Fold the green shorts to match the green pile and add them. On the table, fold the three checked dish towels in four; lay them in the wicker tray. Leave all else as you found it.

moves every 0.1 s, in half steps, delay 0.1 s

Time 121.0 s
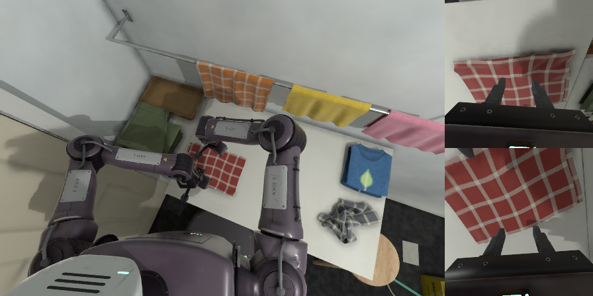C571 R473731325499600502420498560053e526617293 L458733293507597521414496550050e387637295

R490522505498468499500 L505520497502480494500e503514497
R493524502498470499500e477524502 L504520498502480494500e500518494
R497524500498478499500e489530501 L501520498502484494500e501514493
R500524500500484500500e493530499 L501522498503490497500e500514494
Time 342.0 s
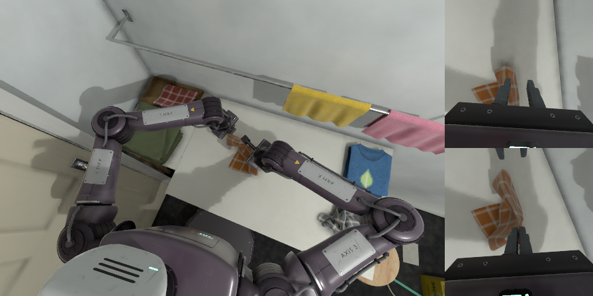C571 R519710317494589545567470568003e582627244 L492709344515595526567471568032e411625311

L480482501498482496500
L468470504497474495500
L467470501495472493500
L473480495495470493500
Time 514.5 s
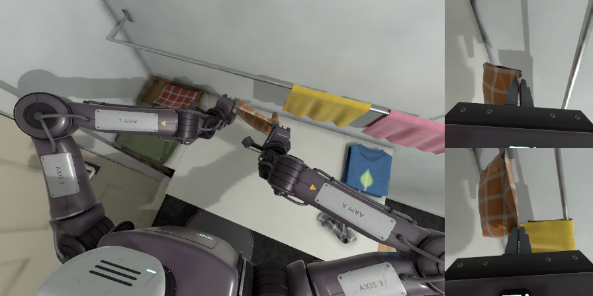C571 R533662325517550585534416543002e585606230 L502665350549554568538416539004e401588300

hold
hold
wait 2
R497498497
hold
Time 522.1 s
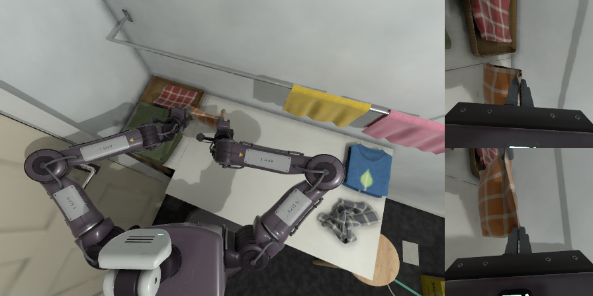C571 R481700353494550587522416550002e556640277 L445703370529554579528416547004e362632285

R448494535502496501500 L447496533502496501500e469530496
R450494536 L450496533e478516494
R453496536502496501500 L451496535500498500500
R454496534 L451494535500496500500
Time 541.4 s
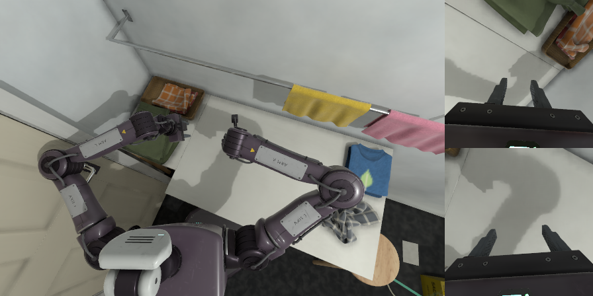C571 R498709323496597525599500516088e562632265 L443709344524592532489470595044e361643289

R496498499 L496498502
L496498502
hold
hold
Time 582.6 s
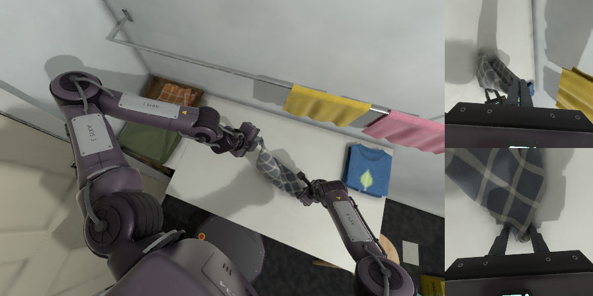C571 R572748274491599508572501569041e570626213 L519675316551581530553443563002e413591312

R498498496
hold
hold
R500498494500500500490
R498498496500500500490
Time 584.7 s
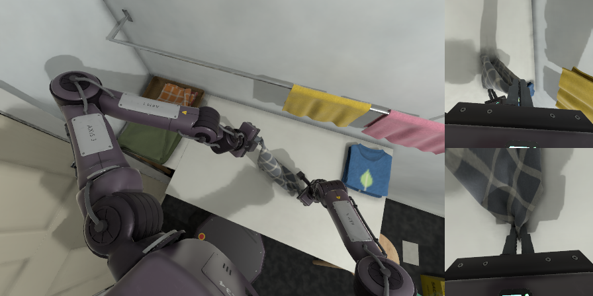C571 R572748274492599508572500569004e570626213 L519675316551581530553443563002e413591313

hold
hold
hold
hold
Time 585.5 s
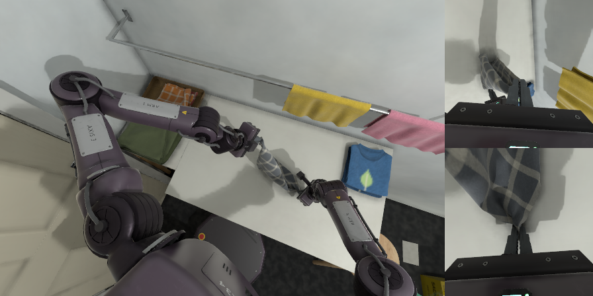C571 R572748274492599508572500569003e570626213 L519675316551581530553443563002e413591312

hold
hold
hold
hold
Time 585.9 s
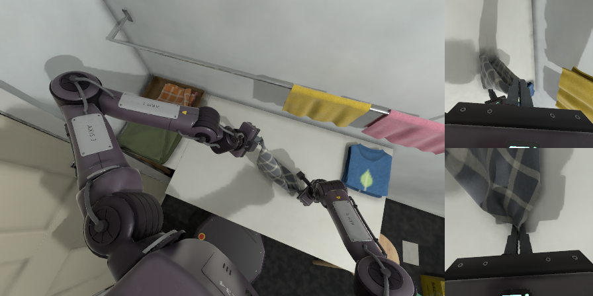C571 R572748274492599508572500569003e570626213 L519675316551581530553443563002e413591312

hold
hold
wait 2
R500482494503500500500 L493498499500498500500
R500464494506498500500 L483498501497496500500
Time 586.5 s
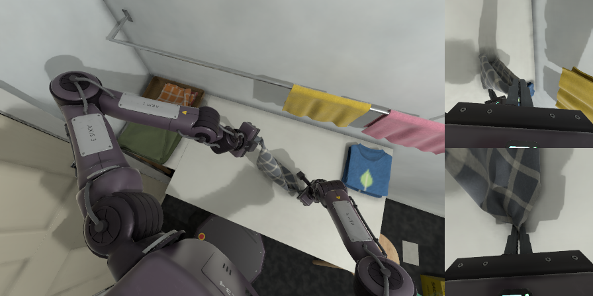C571 R572748274492599508572500569003e570626213 L519675316551581530553443563002e413591313

R501448496508496497500 L475498505497496500500
R497436495510494495500 L469498505497496500500
R497432495511494496500 L466498505496496499500
R497434495510494498500 L465498507496494499500
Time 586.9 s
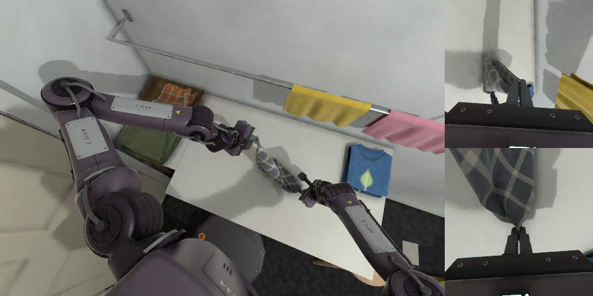C571 R572737274494599514570494571003e581618208 L514675318550581529551445566002e408592309

R497434495508494497500 L465498507496494499500
R498434496510496498500e528456480 L464500508496496499500
R498434496510496498500 L462502507497496500500
R495434496510494495500 L461502508497496500500
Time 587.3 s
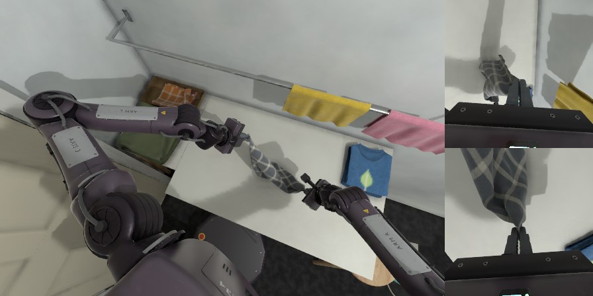C571 R571722273496598521567487573003e589608201 L506675320550582528548447570002e399593302

R494434495510494495500 L461502508497496500500
R494436495510494498500 L461502508497496500500
R495434496510494498500 L462504507496496499500
R495434496510494495500e513460479 L464504505496496499500
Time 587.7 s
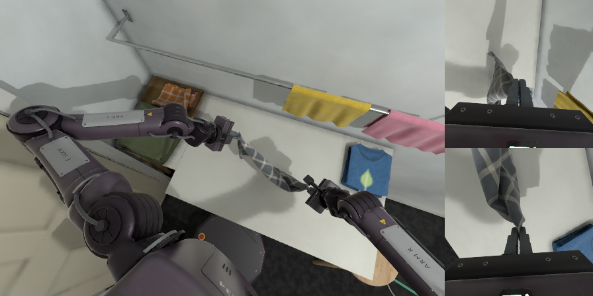C571 R570710273498596527564481574003e594599194 L498676322549583528546448572002e392594294

R495434496510494495500e513462476 L464504505497496500500
R495434496511496496500e511466475 L466506505497496500500e480506474
R495434496511496496500e510466477 L468508504497496500500
R494436495511494496500 L470508503497496500500
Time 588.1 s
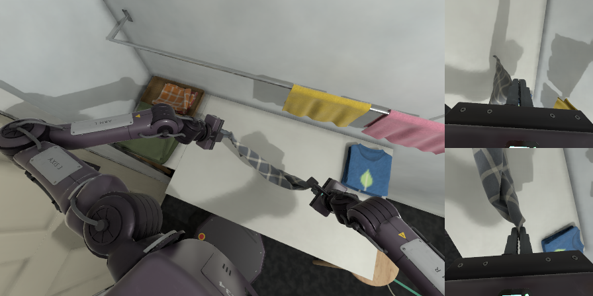C571 R569693272499594535560472575003e597591188 L489678324549583527544451575002e386595287

R495448496508494497500 L477506502498496499500
R498468496504496498500 L484504500
R500484497
R500494497 L498498499
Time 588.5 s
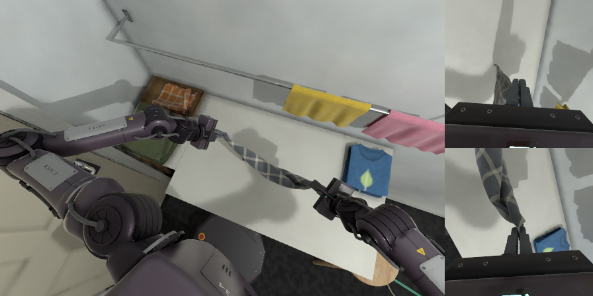C571 R568682272500591541556466575003e599585183 L484679325548583526541452577002e384595282

hold
hold
hold
hold
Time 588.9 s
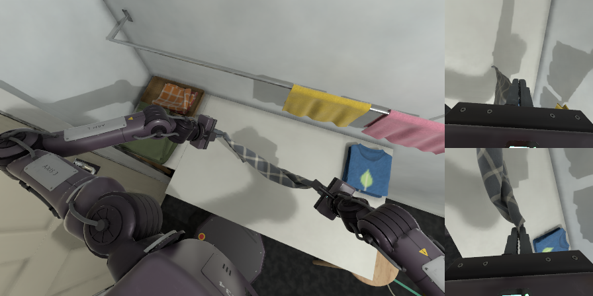C571 R568682272500591541556466575003e599585183 L484680325548584526541452577002e384595282

hold
R498498496 L501498496
hold
hold
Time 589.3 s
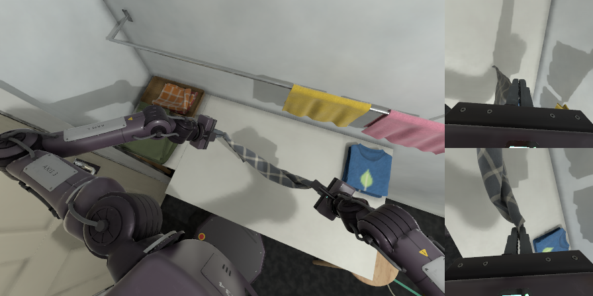C571 R568682272500591541556466575003e599585183 L484679325548583527541452577002e384595282

hold
hold
hold
hold
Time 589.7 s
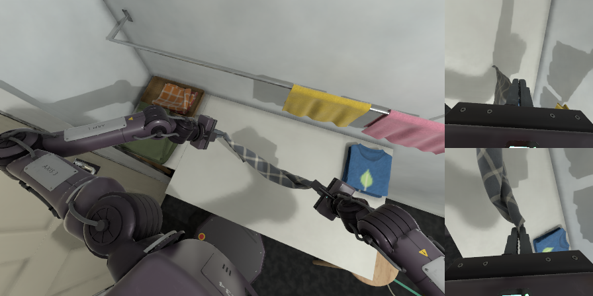C571 R568682272500591541556466575003e599585183 L484679325548583527541452577002e384595282

hold
hold
hold
hold
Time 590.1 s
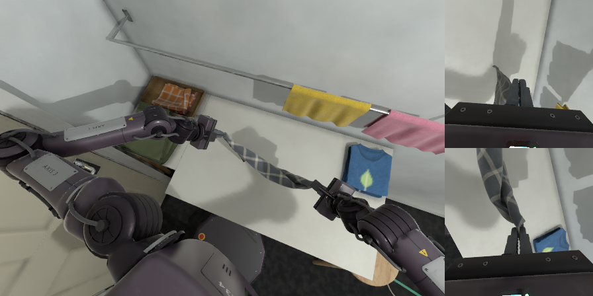C571 R568682272500591541556466575003e599585183 L484679325548583527541452577002e384595282

hold
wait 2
R502498494 L503498497 B500500501
R504498493 L507498495 B500501502
R505500491503502500500 L508498494500502500500 B500501504
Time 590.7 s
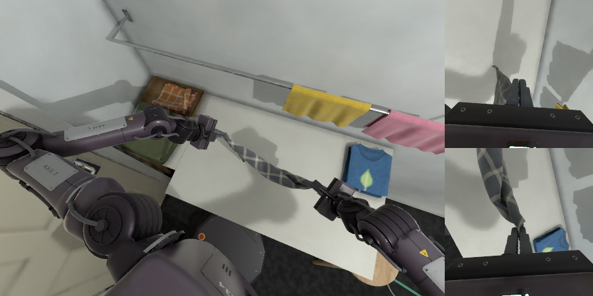C571 R568682271500591541556466576003e599585183 L484679325548583527541452577002e384595282

R506500490 L511498494 B500501505
R509498484500502500500 L514498493500502500500 B500502507
R513498482500504500500 L518498492500504500500 B500502508
R514498481500504500500 L519498493500504500500 B500502509
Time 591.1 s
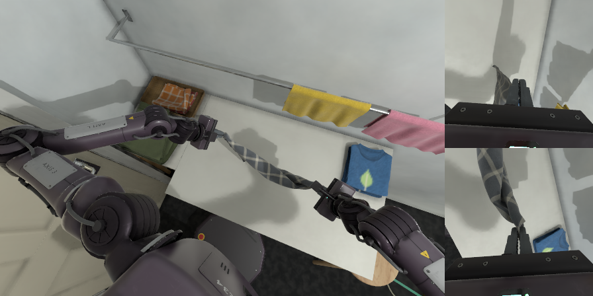C571 R568682271500591541556466575003e599585182 L484679325548584527541452577002e383595284

R514498478500504500500 L524498491500504500500 B500503511
R518500476500506500500 L526498488500504500500 B500503513
R520500475500506500500e503492481 L528498490500506500500 B501503514
R519498472500506500500e504492474 L530498489500506500500 B501504514
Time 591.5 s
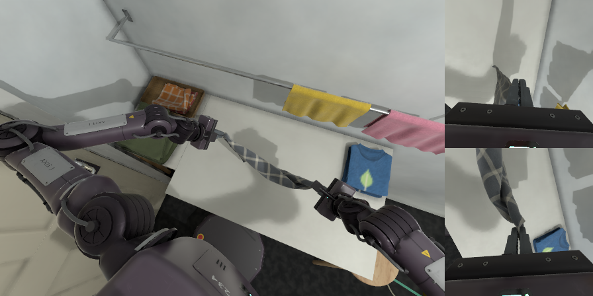C571 R568682271500591541557466575003e600585183 L485679325548584526541452577002e383594287

R521498470501506498500 L533498489500506500500 B500504515
R523500467501506498500 L535498488500506500500 B500504517
R525498466500506500500 L539496486500508500500 B500505519
R526498464500508500500 L540498485500508500500 B500505519
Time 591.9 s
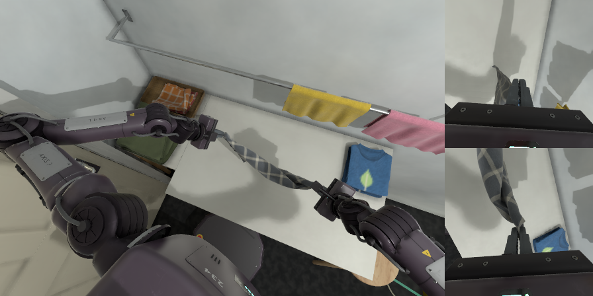C571 R568682271500591541556466575003e600585183 L485679325548584526542452577002e382594291

R527498463500508500500 L542500486500508500500 B500505520
R530498463500508500500 L543498487500508500500 B500505521
R530500460500508500500 L546498487501508498500 B500505521
R530500460500510500500e502496462 L546498484501508498500 B501505522
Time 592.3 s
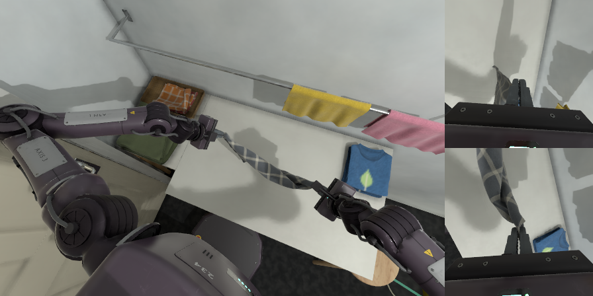C571 R568681271500591541556466575003e601585183 L485679325548584526542452577002e381593296

R530500457500510500500 L547496483500510500500e547488546 B501506523
R531498458500508500500 L550498485500510500500 B500506523
R531500458500508500500 L549498487500508500500 B500506523
R532498457501510498500 L548498481500508500500 B500506524
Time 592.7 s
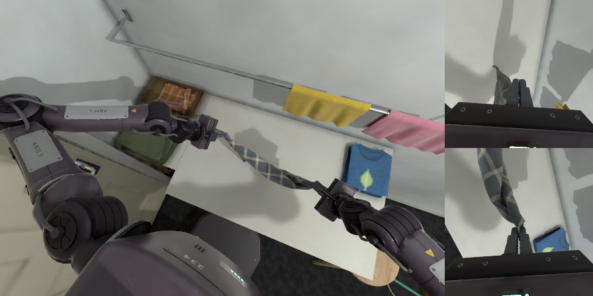C571 R568682271499591541556466575003e601585183 L485680325548584526542452577002e382591301

R532498457501510498500 L550498482500510500500 B500506524
R532498457500510500500 L549498484500510500500 B500506524
R532500457500510500500 L550498485500510500500 B501506524
R531500455500510500500 L550498485500510500500 B501506524
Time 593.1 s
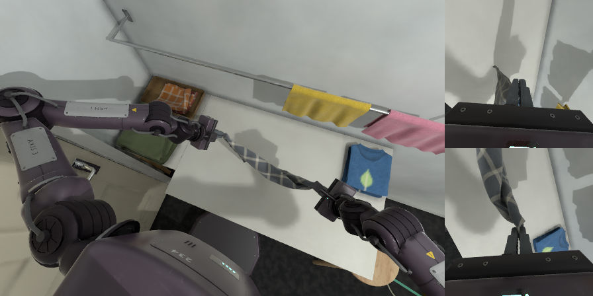C571 R569682271500591542557466575003e599587181 L485679325548584526542452577002e382589304

R531500458498508499500 L550500485501510498500 B500506524
R531498458498508499500 L549498484500508497500 B500506524
R528498458500510500500 L546498484498508499500e549494529 B500506523
R528498458500510500500 L546498484500510500500 B500505523
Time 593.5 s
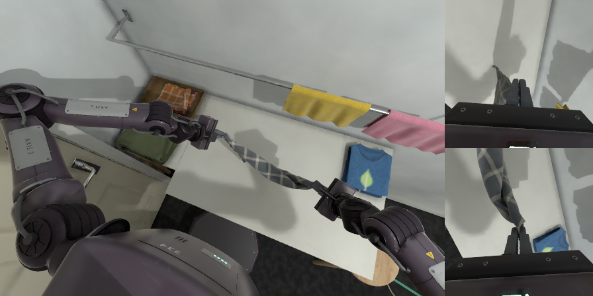C571 R569682271500591541556466575003e597589179 L485679325548584526541452578002e382589306

R530500460501508498500 L547498485500510500500 B500505522
R529500461501508498500 L544498486500508500500 B501505521
R527498463500508500500 L543498487500508500500 B501505520
R526498467500508500500 L539500489500508500500 B500505520
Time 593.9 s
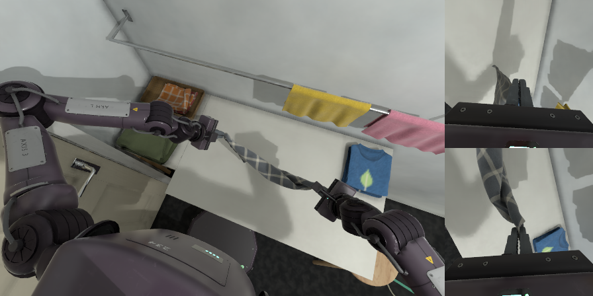C571 R569682271500591541556466575003e593592176 L485679325548584526542452577002e383589307

R523498467500508500500 L537498488500508500500 B500505519
R520498467500508500500e483516459 L535498488501506498500e538496517 B500505518
R519498469500506500500 L532498488501506498500 B500504517
R519498472501506498500 L530498489500506500500 B500504516
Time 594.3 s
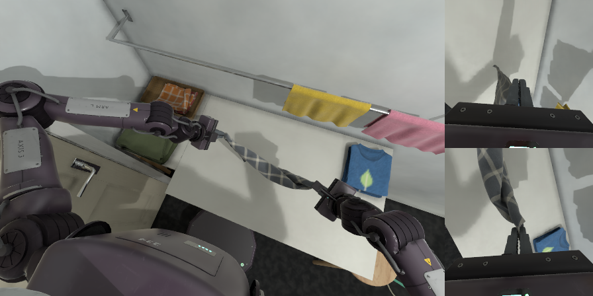C571 R569682271500591541557466575003e588595173 L485679325548584526541452577002e383589308

R519500472500506500500 L529498491500506500500 B500504515
R518498476500506500500 L526500491500504500500 B500503514
R514498481 L522500493500504500500 B500503512
R511498481500504500500 L519498493500504500500 B501503511
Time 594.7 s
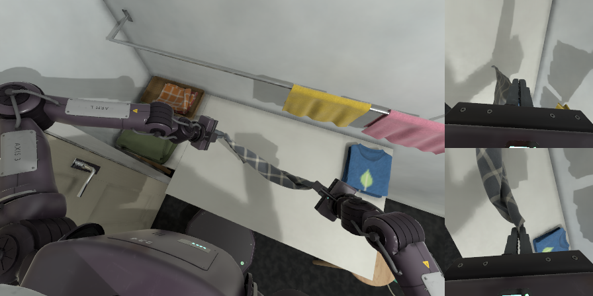C571 R569682271500591541556466575003e584598172 L485680324548584526541452578002e383589307

R510498482500504500500 L517496493500504500500 B501502509
R508498485501504498500 L512498495 B500502508
R509500487 L512500495500502500500 B500502507
R505498488 L508498494501502498500 B500501505
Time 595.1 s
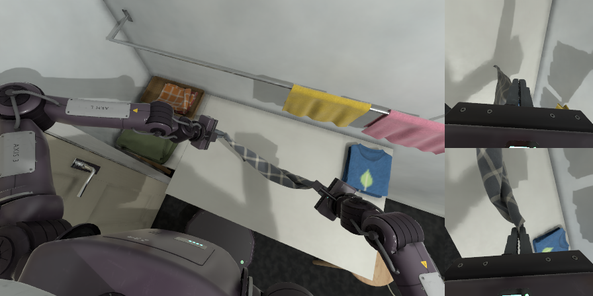C571 R569682272500591542556466575003e582598171 L485679325547584526541452578002e383589307

R501498493500502500500 L504498495 B500501503
R501498496 L503498497 B500501502
hold
hold
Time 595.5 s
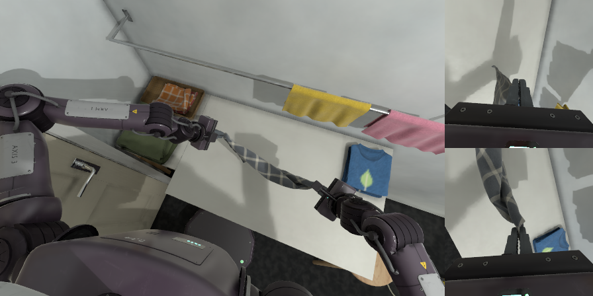C571 R569682272500591541556466575003e580599171 L485679325548584527541452577002e382590306

R497498497
hold
hold
hold
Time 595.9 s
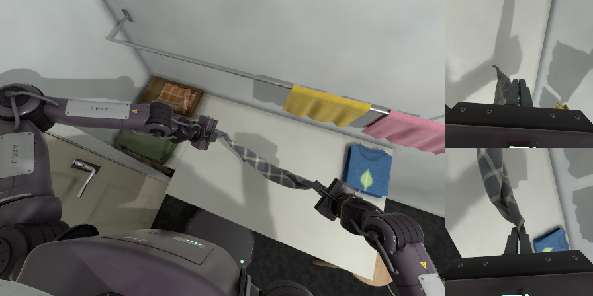C571 R569682271500591541556466575003e580599171 L485679325548584527541452577002e382590306

hold
hold
hold
hold
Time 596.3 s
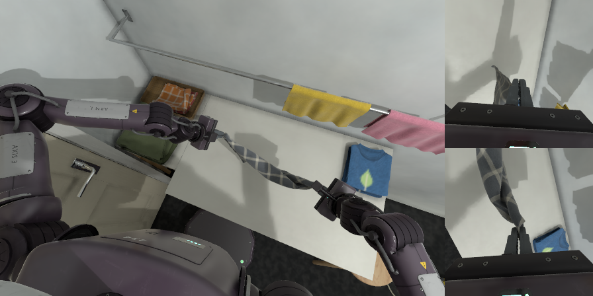C571 R569682271500591541556466575003e580599171 L485679325548584527541452577002e382590306

hold
hold
hold
hold
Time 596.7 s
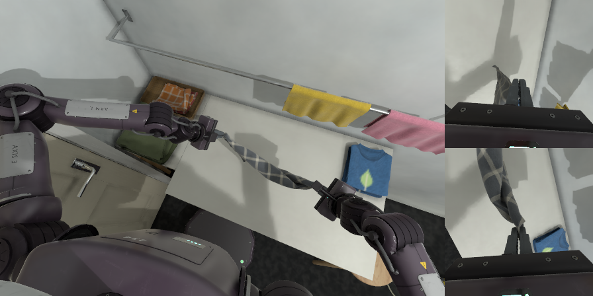C571 R569682271500591541556466575003e580599171 L485679325548584527541452577002e382590306

hold
R498502499 L497504497
R497516497e503518505 L497516497e502518501
R497532497e502536504 L498532499e502536501
R498540499e502542504 L498540499e502544501
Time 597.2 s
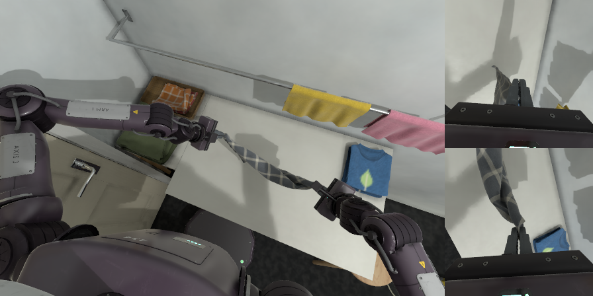C571 R569684271500591541556466575003e581600171 L485681325548584527541452577002e382591306

R498536499e503536505 L497536500e502538501
R496524499e502530504 L497526497e502528501
R496508499
hold
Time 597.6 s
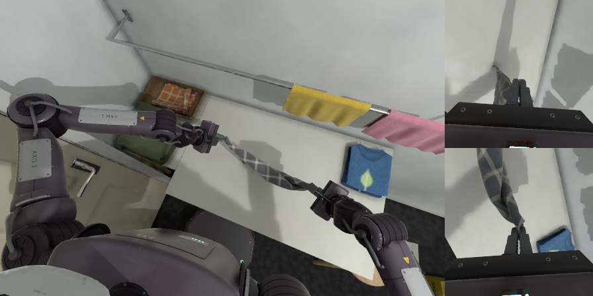C571 R568692272500591541556466575003e580609171 L485689325548584527541452577002e382599306

hold
hold
hold
hold
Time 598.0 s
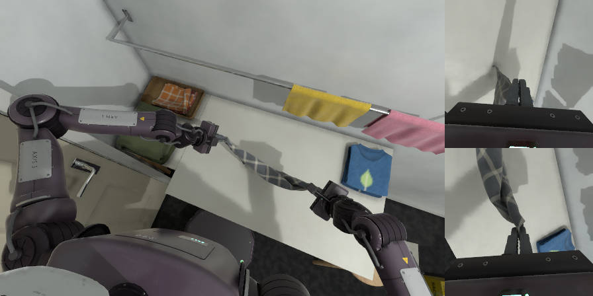C571 R568692271500591541556466575003e580609171 L485689325548584527541452577002e382599306

hold
hold
hold
hold
hold
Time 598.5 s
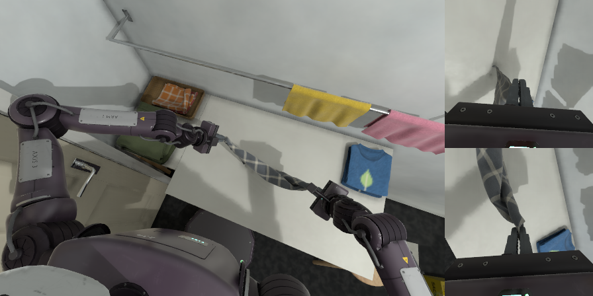C571 R568692272500591541556466575003e580609171 L485689325548584527541452577002e382599306

R498500499 L497500500
R501506508503498497500 L498506509
R500512518505496497500 L498514517501500498500
R501520530507496495500e522482538 L500522527504498498500
R502526537508496494500e528474551 L499528534504498498500
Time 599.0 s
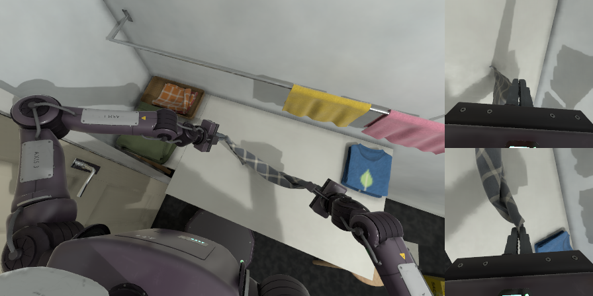C571 R569694274500590544555463575003e582608173 L485692328548583528540451577002e383601307

R501530538508496494500e526480555 L500530537
R501528535507496495500e525484554 L499530534503498497500
R501530533505496497500 L501532533
R502530534505496497500 L501532533
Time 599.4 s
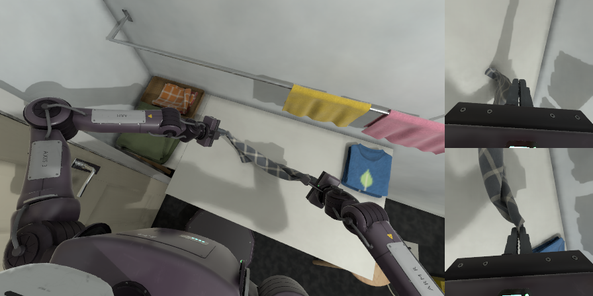C571 R570701283502588548551458575003e587603184 L486699336549582530539449577002e385605307

R504530535507496495500 L502530534504500498500
R504530532505496497500 L502532534
R505530534505498497500 L504532535
R505530534505498497500 L505530534501498498500
